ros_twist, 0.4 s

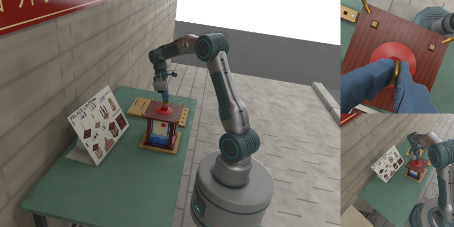R 217 -514 299, -24 9 -97, 34 94 1, 6. Base. Camera 580 738 985, -26 -82 -51, -96 24 11

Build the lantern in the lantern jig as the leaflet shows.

twist: {linear: {x: 0.003, y: 0.000, z: -0.012}, angular: {x: 0.00, y: 0.00, z: 0.00}}
gripper: {position: 0.000}
cmd_vel: {linear: {x: 0.000, y: 0.000}, angular: {z: 0.000}}
